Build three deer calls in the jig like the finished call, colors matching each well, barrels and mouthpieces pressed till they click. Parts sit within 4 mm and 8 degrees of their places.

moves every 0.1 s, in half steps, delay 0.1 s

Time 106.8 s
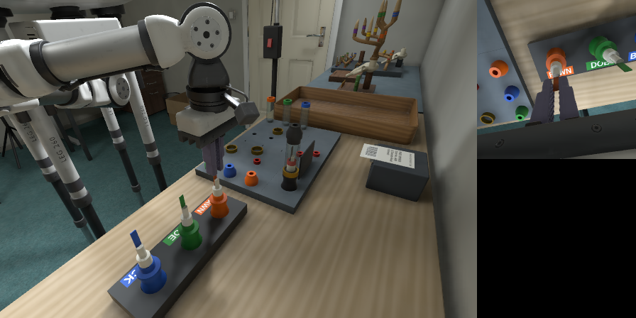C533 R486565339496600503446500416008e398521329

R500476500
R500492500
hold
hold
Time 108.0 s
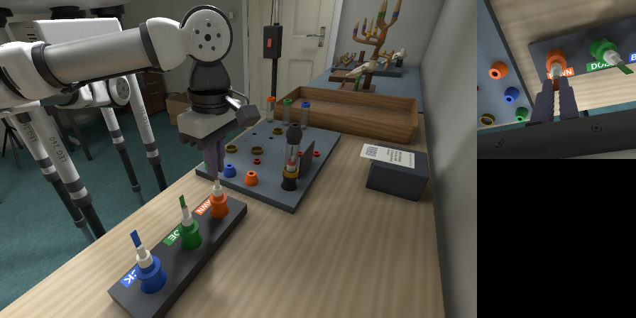C533 R486566339496600503446500416008e399521328

hold
R500500500
R500504500
R500506500
R500508500
R500500500
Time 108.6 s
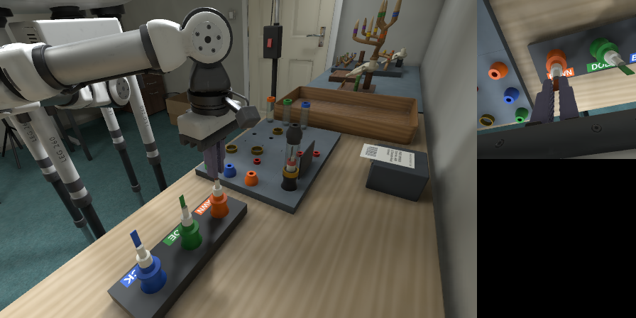C533 R486567339496600503446500416008e399522328

hold
hold
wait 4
R500498500
R500494500
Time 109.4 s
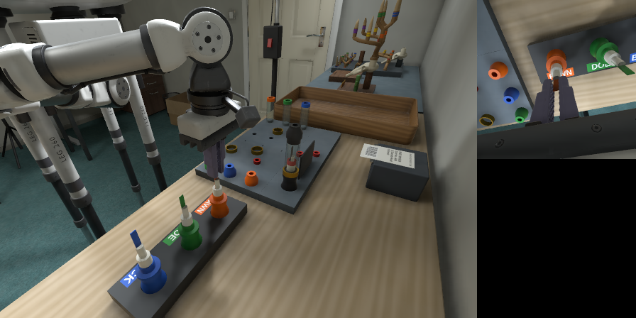C533 R486567339496600503446500416008e399522328

R500494500
hold
R500502500
R500506500
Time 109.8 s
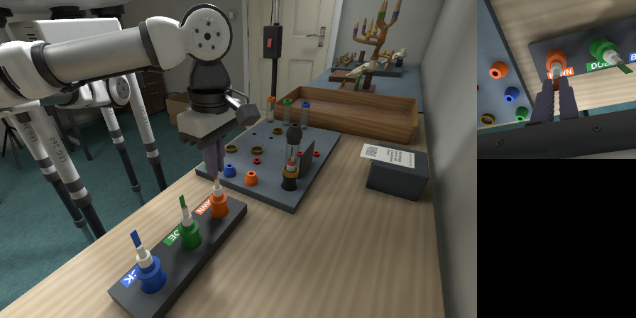C533 R486566339496600503446500416008e399521328

R499510499
R499510499
R500500500
hold
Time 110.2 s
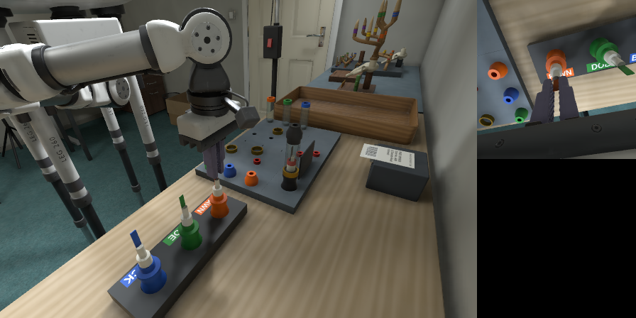C533 R486568339496600503446501416008e398522328

hold
hold
hold
hold
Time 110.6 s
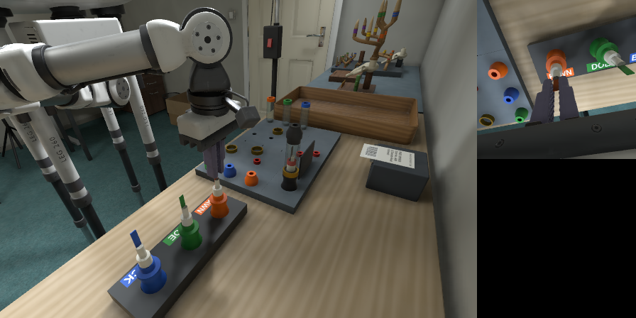C533 R486567339496600503446500416008e399522328

R500490500
R499478501
R499466501
R497464500
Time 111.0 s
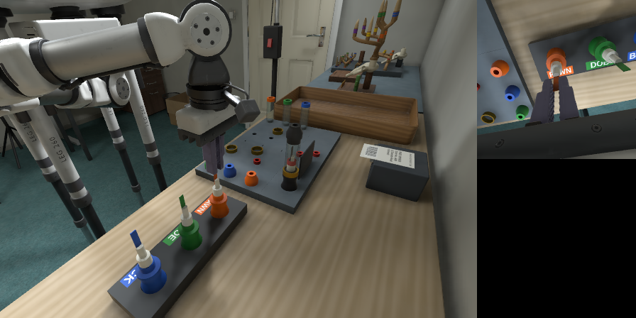C533 R486564339496600503446501416008e399521328

R499476501
hold
hold
hold
R501512499
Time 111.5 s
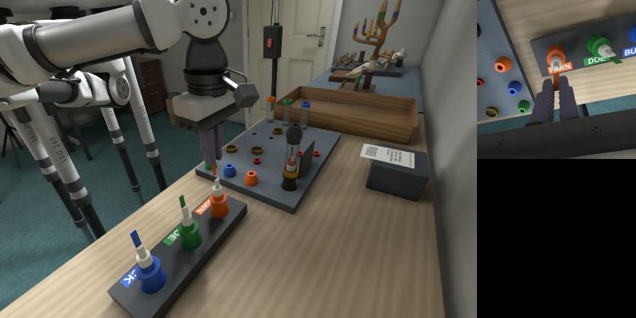C533 R486560339496600503446500416008e399518329

R501524499
R501532499
R503530497
R503520497
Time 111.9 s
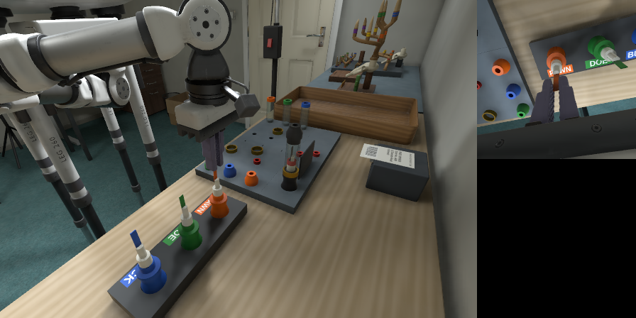C533 R486564339496600503446500416008e399520329

hold
R500500500
hold
hold
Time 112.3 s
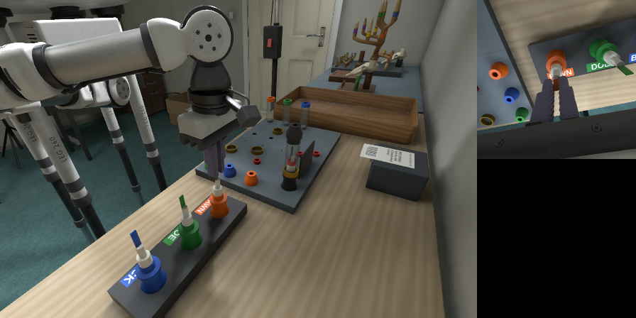C533 R486567339496600503446500416008e399522328

hold
R500502500
R500504500
R500508500
R500510500
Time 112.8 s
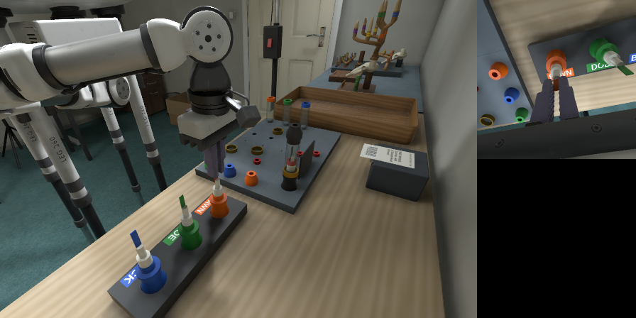C533 R486567339496600503446500416008e399522328

R500500500
hold
hold
hold
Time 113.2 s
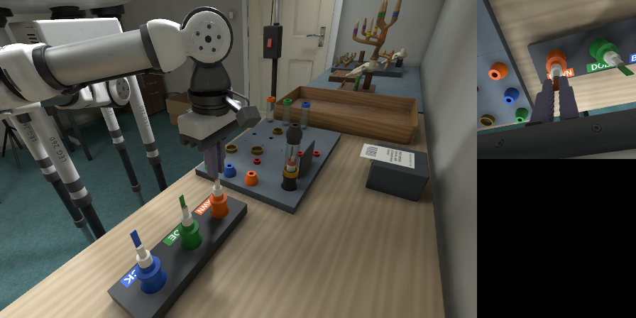C533 R486567339496600503446500416008e399522328

hold
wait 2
R500496500
R500492500
hold
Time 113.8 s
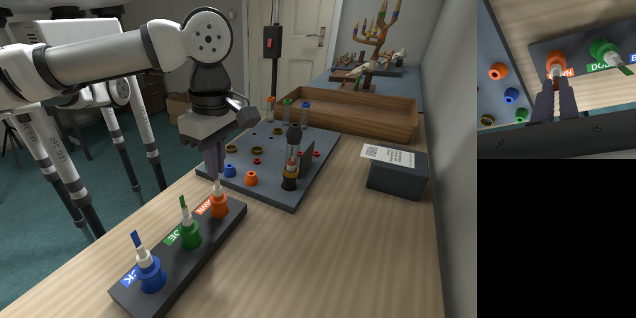C533 R486567339496600503446500416008e399522328

R497500500
R497504500
R500508500
R500510500
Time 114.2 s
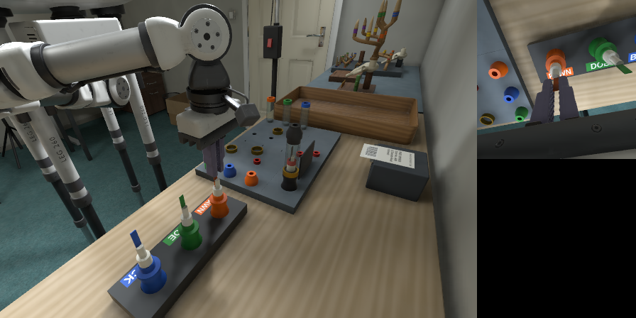C533 R486566339496600503446500416008e398522328

R500512500
R500510500
R500508500
R500506500
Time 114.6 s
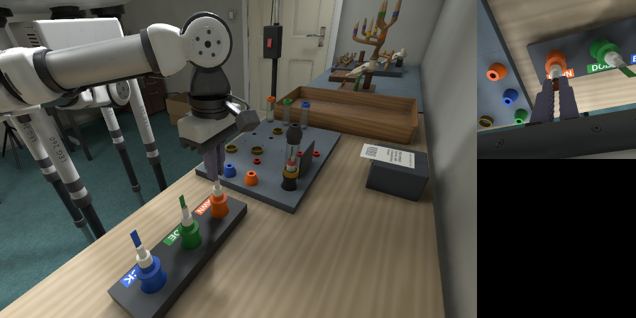C533 R486569339496600503446501416008e398523328

hold
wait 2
R500500500500500500513
hold
hold
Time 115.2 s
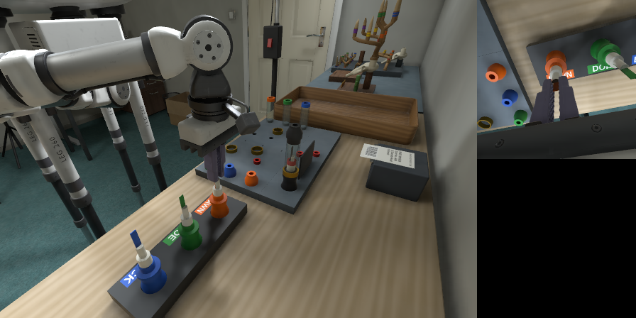C533 R486569339496600503446500416008e398523328

hold
hold
hold
hold
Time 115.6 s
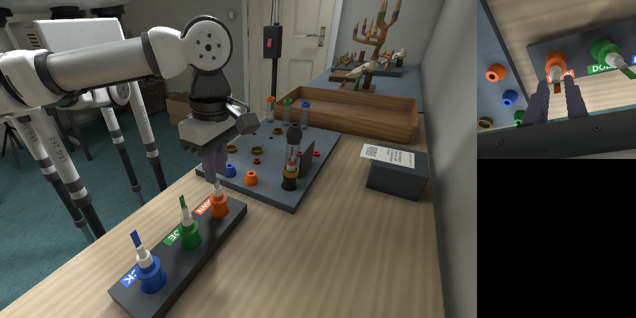C533 R486569339496600503446500416021e398523328

hold
R500476503
R504456510500500500512
R518464535
R531488561499500499500
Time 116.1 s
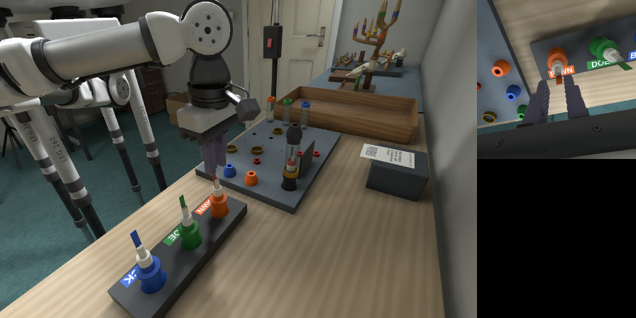C533 R487564341496600503446501416021e399521328

R540512583
R545526594499500499500
R546536599497498497500
R548542597
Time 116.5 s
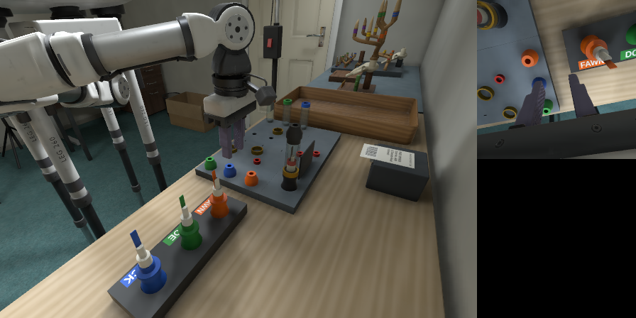C533 R495567359497600502446500416033e409519329

R546546596500500497500
R543550593500500497500
R541556584499498496500
R535564574
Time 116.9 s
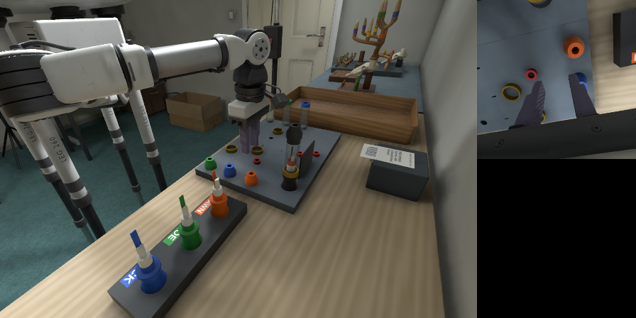C533 R504577379499600501447500415033e424521332

R522564548
R512554522
R503530506
hold
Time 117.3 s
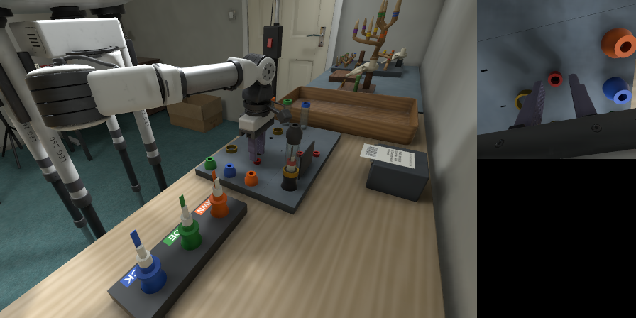C533 R508589388500600500447500415033e434526334

R500500500
hold
R500504500
R501516501
R503528500
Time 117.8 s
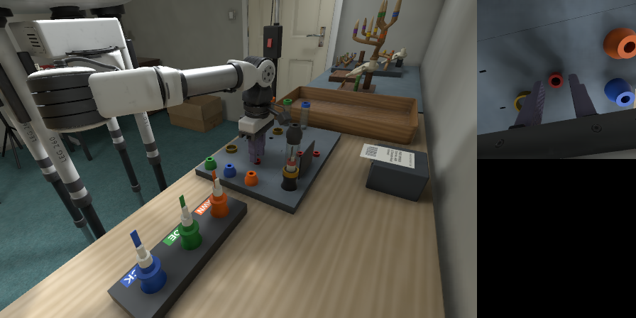C533 R508590388500600500447500415033e434527334

R503522500
R500510500
hold
R500500500499500499482
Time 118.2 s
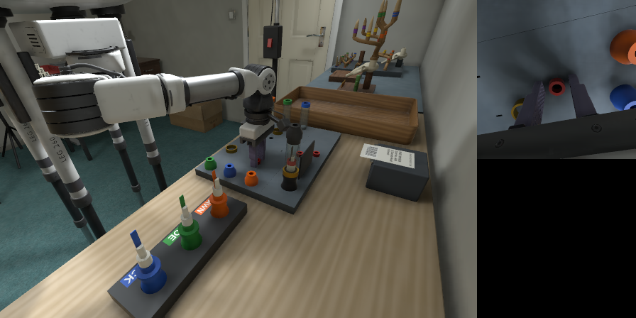C533 R509594388500600500447500415033e435529334

hold
hold
R500502500
hold
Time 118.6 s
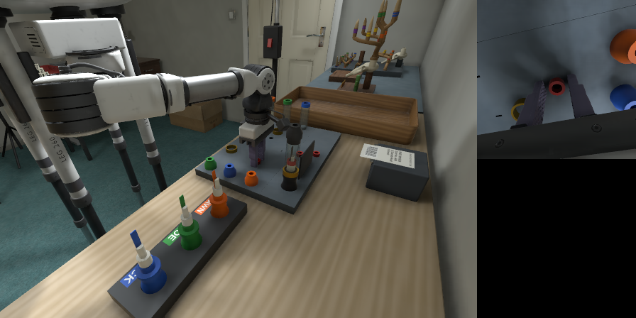C533 R509594388500600500447500415023e435529334

hold
hold
R499502499500500500495
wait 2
R500502500
R499498499
R490480492
R480458483500502500500
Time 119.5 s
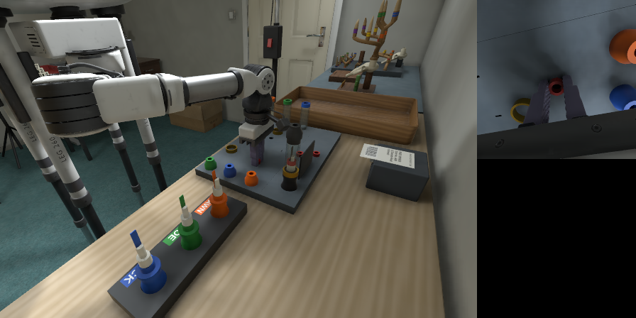C533 R508594388500600500447500415019e435529334

R461446465501504501500
R442448448500506503500
R431454436500506500500
R431458430500508500500
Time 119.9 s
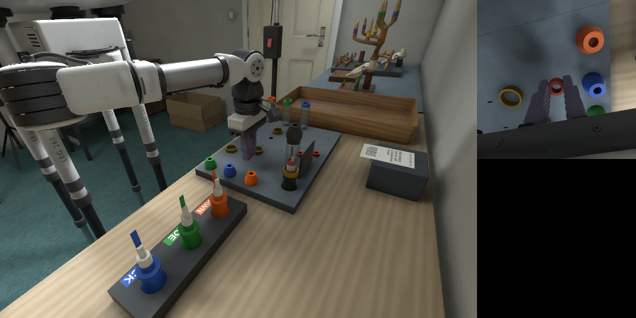C533 R501584381500600500445500416019e424524331

R433462426501508501500
R436464423500508503500
R440466419499508501500
R442466418499508501500
